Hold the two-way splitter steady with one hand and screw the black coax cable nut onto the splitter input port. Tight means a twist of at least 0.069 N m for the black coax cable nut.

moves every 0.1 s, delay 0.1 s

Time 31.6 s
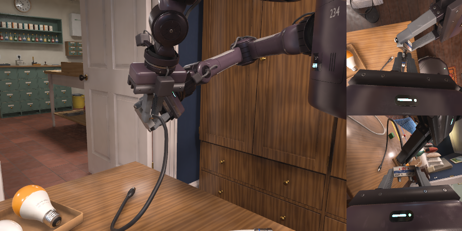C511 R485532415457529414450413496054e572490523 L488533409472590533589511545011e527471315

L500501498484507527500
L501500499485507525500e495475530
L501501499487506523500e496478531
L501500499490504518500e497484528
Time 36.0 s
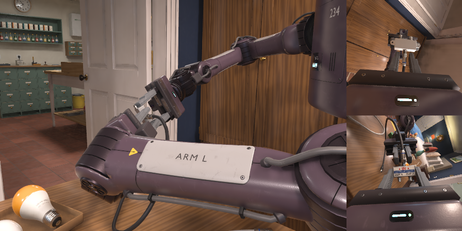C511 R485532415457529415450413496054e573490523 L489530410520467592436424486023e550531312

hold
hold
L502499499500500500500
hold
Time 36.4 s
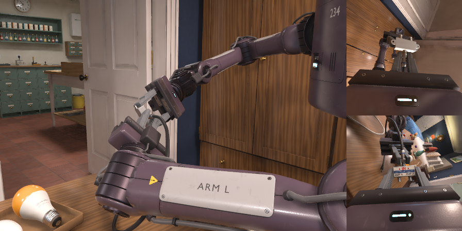C511 R485533415457529414450413496054e573490523 L488530410514460591430431481011e553534313

hold
L503500500500500501497
L504500500497502506500
L504501500494504511500
L504501500491505517500
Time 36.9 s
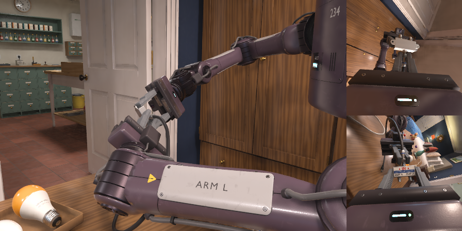C511 R485532415457529414450413496054e573490523 L489530411518464591435426484011e549530311

L505501500488506521500
L505501500485507525500
L505502500484508527500
L505502499484508528500
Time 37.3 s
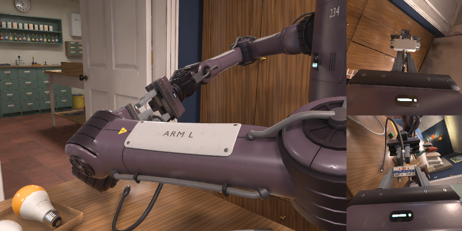C511 R485533415457528414450414496054e573490523 L489531411535491593463407505011e537511308

L504502499484508528500
L504503499484508528500
L503503499484507528500
L503503499484507527500
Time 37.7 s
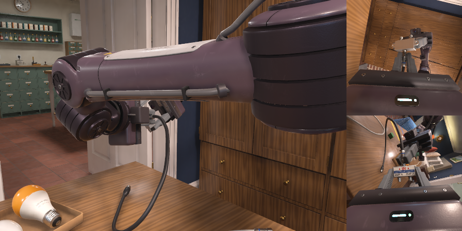C511 R485533415457528414450414497054e573490523 L489531410541530586507405529011e531492307

L502503498484508527500
L502503498484508527500
L502503498484507527500
L502503498484507527500
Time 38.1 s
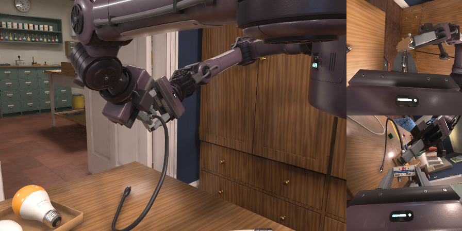C511 R485533415457528414450414497054e573490523 L489532410532560573544422545011e530481307

L501503498484508528500
L501503498484508527500
L501503498484507527500
L500502498484507527500
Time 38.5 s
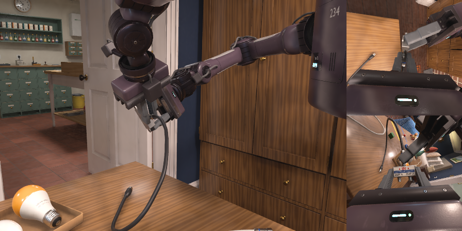C511 R485533415457529414450414496054e573490523 L488532410507584554576461552011e530469309

L500502497484507527500
L500502498484507527500
L500502498484507527500
L500502498484507527500
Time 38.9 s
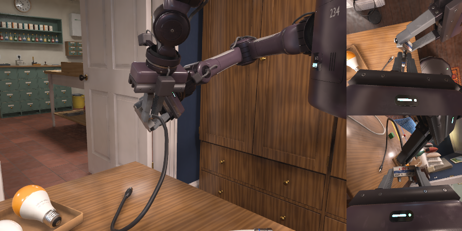C511 R485533415457529414450413496054e572490523 L487533409469590531588515544011e529458316

L500502498485507527500
L500501498486506524500
L501501498487505521500
L501501499490504516500
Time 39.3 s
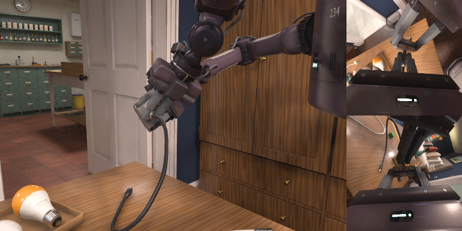C511 R484532414457529415450413496054e572490523 L487532409438576518578557527011e527453328

L502502499494503510500
L502502499497501505500
hold
hold
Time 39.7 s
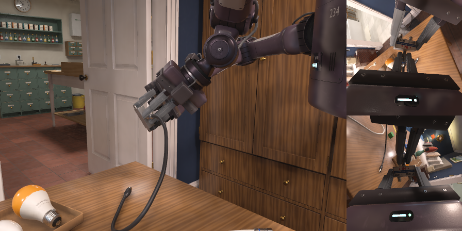C511 R484532414457529415450413496054e572490523 L486532409428567515569570519011e527451332

hold
hold
hold
L502500499500500500500
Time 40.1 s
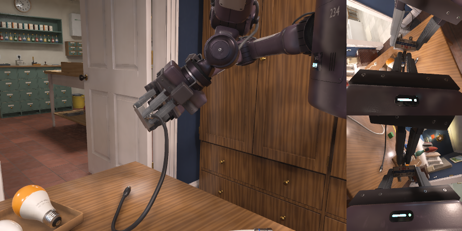C511 R484532414456529415450413496054e572490523 L486532409428567515569570519011e527451332

hold
L502501499
hold
L502502499501499499515
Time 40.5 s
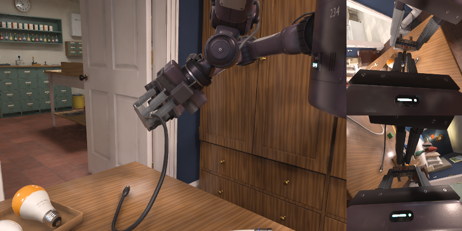C511 R484532414456528415450413497054e572490523 L486531408427567515569570518011e527451332

L502502499501499499512
hold
hold
hold
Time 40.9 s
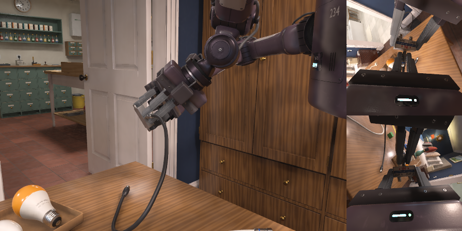C511 R484532414456529415450413496054e572490523 L486532408427567516569570518011e527451332

hold
hold
hold
hold
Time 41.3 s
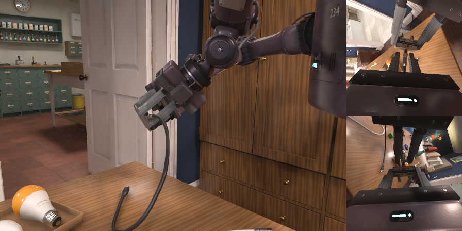C511 R485532415457529415450413496054e573490523 L486532408428567515569570519023e527452332

L504502501503498493500
L504503501507496486500
L504503500511494480500
L504502500514493475500
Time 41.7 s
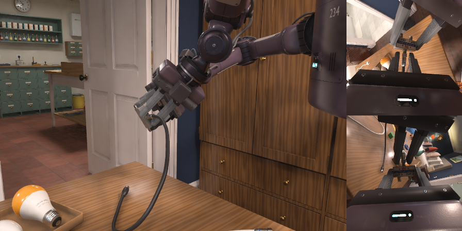C511 R485532415457529415450413496054e573490523 L487533409440578518579554529023e527454325

L504501500517492471500
L504501500519492468500
L504501500519491466500
L504501500519491466500
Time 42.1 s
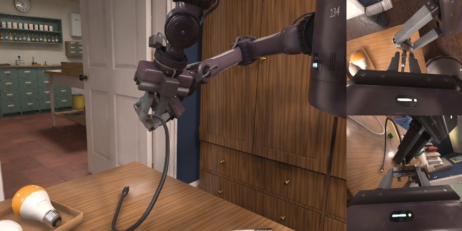C511 R485532415457529415450413496054e573490523 L488533409478591536588502548023e529463313

L504500501519491467500
L504500500519491467500
L504500500519491467500
L504499500519492467500
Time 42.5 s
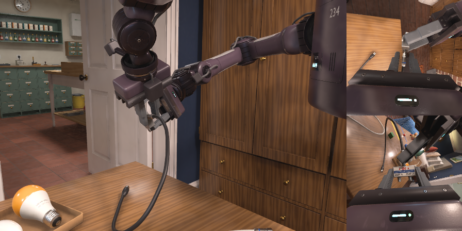C511 R485532415457529415450413496054e573490523 L489533410516578560567447552023e530474308

L504499500519492466500
L505499501519491466500
L505499501519491467500
L504499501519491467500
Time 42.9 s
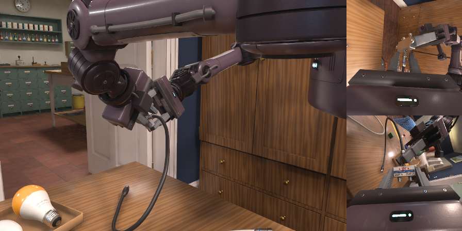C511 R485532415457529415450413496054e573490523 L489532410539543581523410537023e530489307

L504498501519491466500
L505498501519491466500
L505498501519491467500
L504499501519492467500
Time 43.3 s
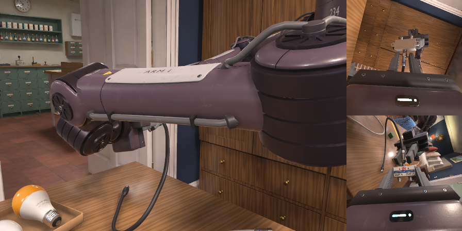C511 R485532415457529415450413496054e573490523 L489531410537498593470405510023e537510307

L503499501518492469500
L503498502516493473500
L502498501513494479500
L502499500509496485485
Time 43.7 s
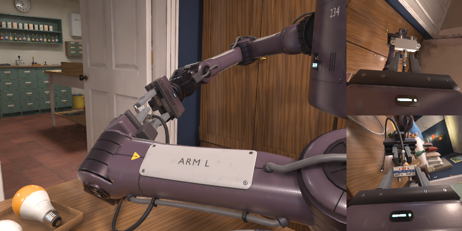C511 R485532415457529415450413496054e573490523 L489530410521468592438423487023e547527310

L502500499505498492500
L502499499502499497500
hold
L503500500
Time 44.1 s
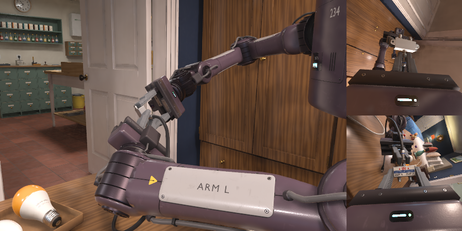C511 R485533415457529414450414496054e573490523 L488530410514460591430431481011e553534313

hold
L503500500500500501497
L504500500498501505497
L504500500494503510497
L504500500491505516497
L504501500489506521500
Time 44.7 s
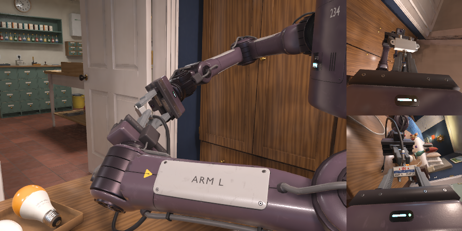C511 R485532415457529414450413496054e573490523 L489530411521467592438423487011e547527310

L505501500486507524500
L505502500484508527500
L505502500484508528500
L505502499484508528500
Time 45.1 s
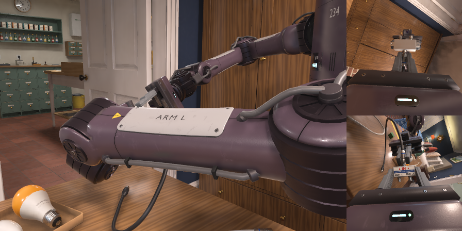C511 R485533415457529414450414497054e573490523 L489531411537498593471405510011e535507308

L504503499484508528500
L504503499484508528500
L503503498484508528500
L503503498484507528500
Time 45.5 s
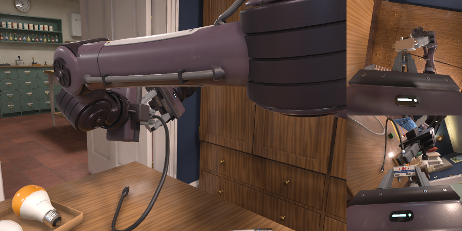C511 R485533415457528414450414496054e573490523 L489532410540536584516407533011e530489307

L502503498483507528500
L502503498483508528500
L502503498484508527500
L501503498484507527500
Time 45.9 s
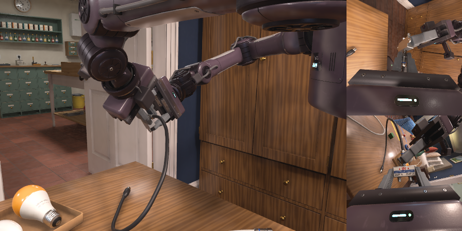C511 R485533415457528414450414496054e573490523 L489532410528566570552429547011e530478307

L501503498484507527500
L501503497484508527500
L500503497484508527500
L500503497484507527500
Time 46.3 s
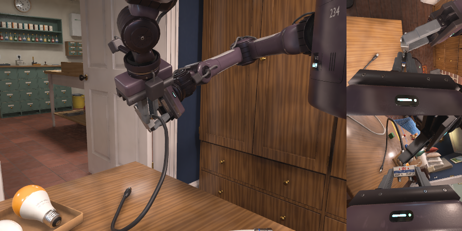C511 R485533415457529414450414496054e573490523 L488533410497588547583476551011e530465310

L500502498484507527500
L500502498484507527500
L500502498484507528500
L500502498484507527500
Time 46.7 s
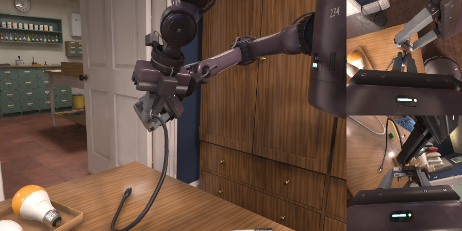C511 R485533415457529414450414496054e572490523 L487532409462588528588525541011e529457318

L500501498486506525500
L500501498487505522500
L501502498490504517500
L502502499493503512500
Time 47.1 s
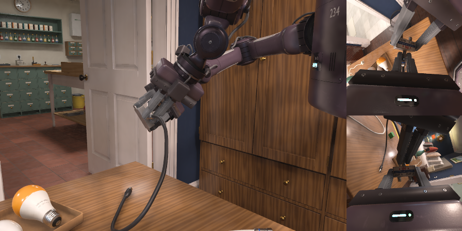C511 R484532414457529415450413496054e572490523 L487532409436575518576559526011e527453327

L502502499496501506500
hold
hold
hold
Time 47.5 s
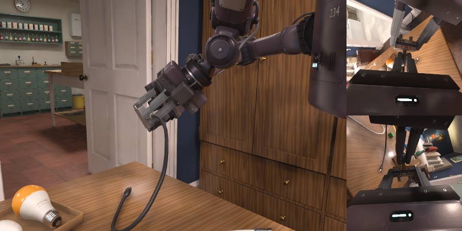C511 R485532414457529415450413496054e572490523 L487532409428567515569570519011e527452333

hold
hold
L502500499500500500500
hold
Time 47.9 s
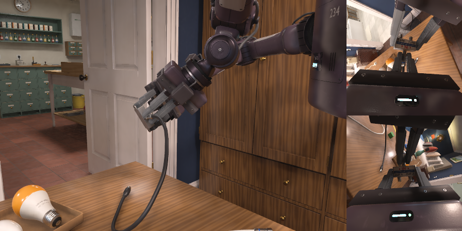C511 R484532414457529415450413496054e572490523 L487532409428567515569570519011e527452333

hold
hold
L502502499501499499514
L502502499501499499512
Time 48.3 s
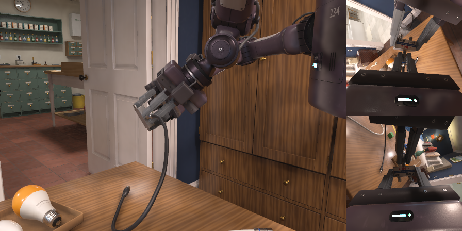C511 R484532414456529415450413496054e572490523 L487532409427567515569570518011e527451332

hold
hold
hold
L503501501500500500500
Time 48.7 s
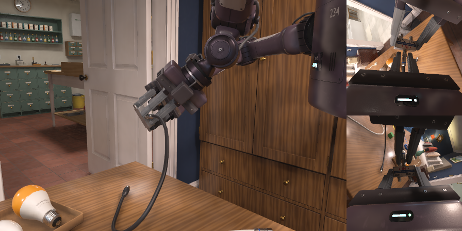C511 R485532414457529415450413496054e573490523 L486532408427567515569570519023e527452332

L503501500501499498500
L503502500504498492500
L503503500507496486500
L503503500511494480500
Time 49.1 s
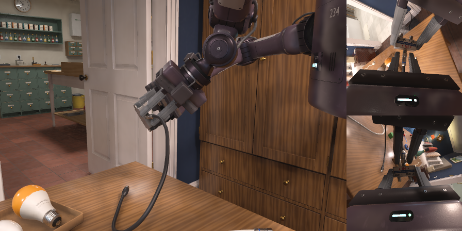C511 R485532415457529415450413496054e573490523 L487532409433572516574564523023e527453328

L504502500515493475500
L504501500517492470500
L504501500518492467500
L504501500519492467500
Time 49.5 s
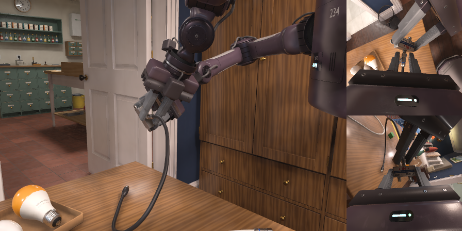C511 R485532415457529415450413496054e573490523 L487533409464589528588523542023e529461315

L504500500519491467500
L504500501519491467500
L504500501519491466500
L504500500519491466500
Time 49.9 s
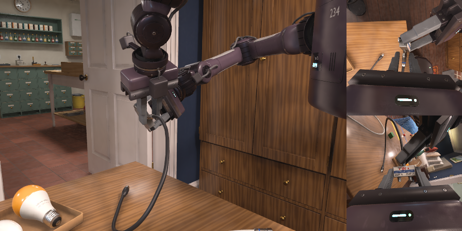C511 R485532415457529415450413496054e573490523 L488533410504586551578465552023e529472309

L505499500519491467500
L505499500519491467500
L504499501519491466500
L504499501519491466500
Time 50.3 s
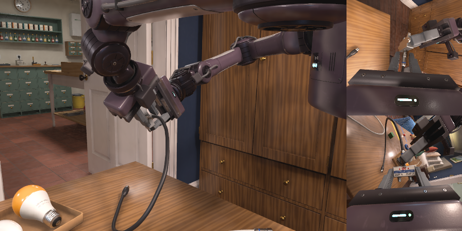C511 R485532415457529415450413496054e573490523 L489532410533558575540420544023e530486308

L504499501519491467500
L504499501519491467500
L505498501520491467500
L505498501520491466500
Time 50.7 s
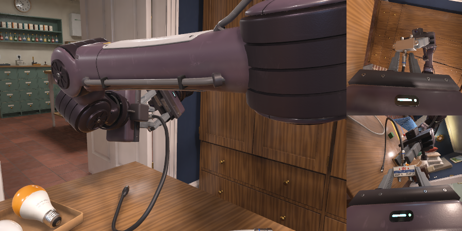C511 R485532415457529415450413496054e573490523 L489531410540514590489403520023e534505307

L504498501519492467500
L503498501518492470500
L502499501515493473500
L502499501512495479500
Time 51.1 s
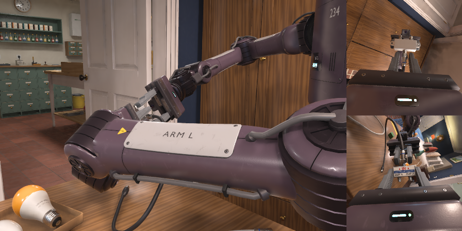C511 R485532415457529415450413496054e573490523 L489530410525473593444418491023e547527310

L502499501509496485485
L502499500505498492500
hold
hold
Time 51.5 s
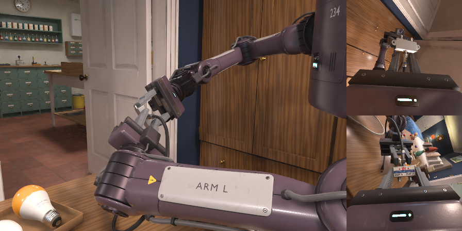C511 R485532415457529415450413496054e573490523 L488530411514460590430431481023e553534313

L503500499
hold
L503500499499500501500
L503500499497501505497
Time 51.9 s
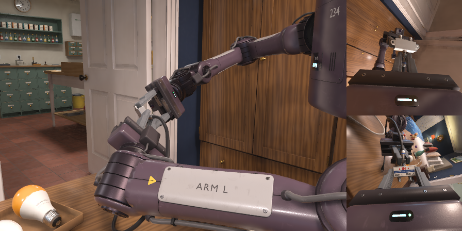C511 R485533415457529414450414496054e573490523 L488530411514460591430431481011e553534313

L504500500494503511497
L504501500491505516497
L504501500489506521497
L505501500486507525500
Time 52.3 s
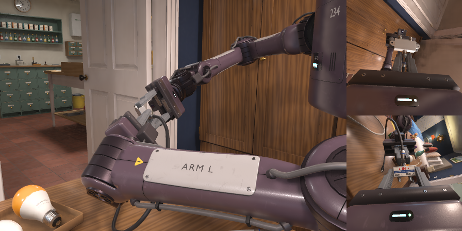C511 R485533415457529415450414496054e573490523 L489530411526474593444417492011e543522310

L505502500484507527500
L505502499484508527500
L504502499484508528500
L504503499484508528500
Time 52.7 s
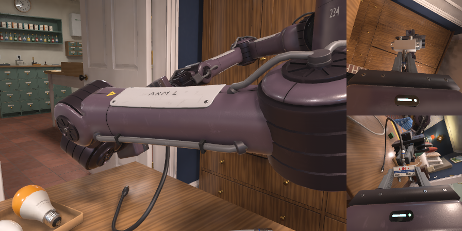C511 R485533415457528414450413497054e573490523 L489531411540509591483403517011e533502307

L504503499484508527500
L503503498484508527500
L503503498484508528500
L502503498484507528500
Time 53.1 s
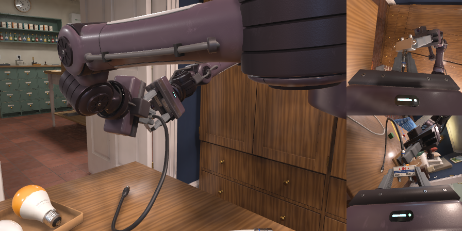C511 R485533415457528414450414497054e573490523 L489532410538547580528412539011e530485307

L502503498484507527500
L502503498484508527500
L501503498484508527500
L501503498484507527500
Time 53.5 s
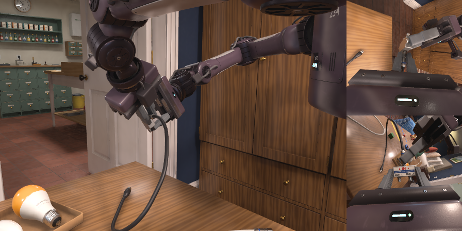C511 R485533415457529414450414496054e573490523 L488532410518577562566444550011e530472308

L501503497484507527500
L500503497484507527500
L500503497484507527500
L500502498484507527500
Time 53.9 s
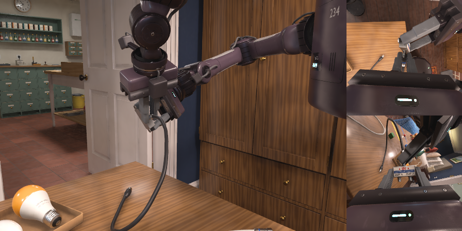C511 R485533414457529414450414496054e572490523 L488533410487590542586490550011e530463312

L500502498484507527500
L500502498484507527500
L500501498484507526500
L500501498486506524500
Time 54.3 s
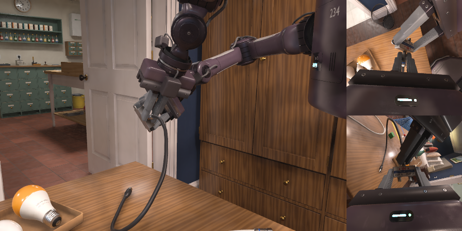C511 R485533414457529415450413496054e572490523 L487533409457586526587532538011e529457318

L501502498488505522500e493493532
L501502498490504517500
L502502499493502511500
L502502499496501505500
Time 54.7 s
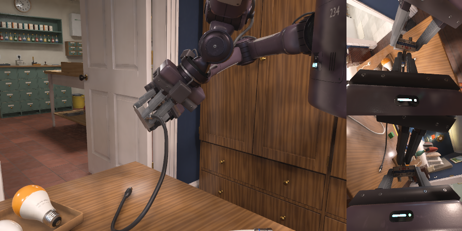C511 R484532414457529415450413496054e572490523 L486532409430570516571567521011e527451332

hold
hold
hold
hold
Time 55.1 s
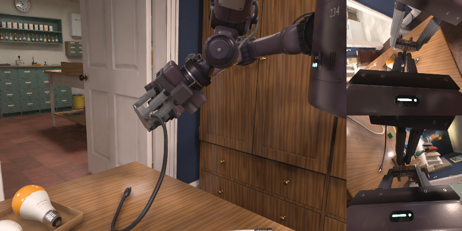C511 R484532414456529415450413496054e572490523 L486532409428568515569570519011e527451333

hold
L502500499500500500500
hold
hold
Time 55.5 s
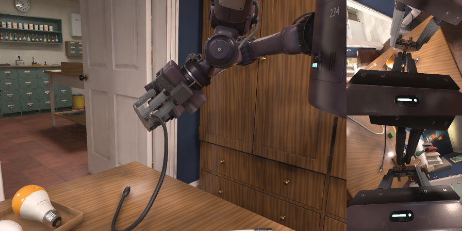C511 R484532414456528415450413497054e572490523 L486532409428567516569570518011e527451333

L502502499500499499497
L502502499501499499512
hold
hold
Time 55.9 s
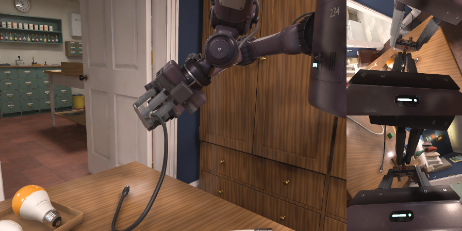C511 R484532414456528415450413497054e572490523 L486531409428567516569570518011e527451332

hold
hold
L504502501503498494500
L504504501506496488500
